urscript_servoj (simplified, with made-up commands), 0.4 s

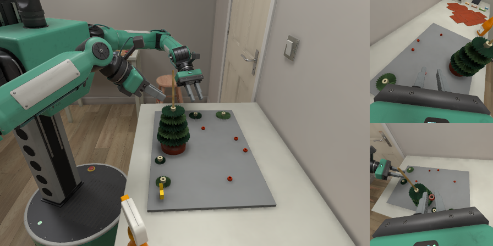R joints 92 52 -74 125 -106 61 34, 568 -102 285, 56 53 -64, 69 -72 0, 17. L joints 73 61 -75 119 -109 45 16, 608 179 149, 54 -55 -64, -71 -70 0, 28. Torso joints 543. Base. Camera 829 -668 591, -25 80 -55, 95 32 2
right: servoj([1.5994, 0.9016, -1.2859, 2.1737, -1.8468, 1.0662, 0.6013])
right: rq_move(215)
left: servoj([1.2780, 1.0634, -1.3071, 2.0770, -1.9059, 0.7925, 0.2798])
left: rq_move(190)
set_torso([0.543])
set_base([0.000, 0.000, 0.0000])

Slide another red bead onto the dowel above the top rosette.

right: servoj([1.6961, 0.7312, -1.2247, 2.0315, -1.6802, 1.1233, 0.4972])
right: rq_move(218)
left: servoj([1.2151, 1.1469, -1.3304, 1.9472, -1.8456, 0.6770, 0.1442])
set_torso([0.545])
set_base([0.000, 0.000, 0.0001])
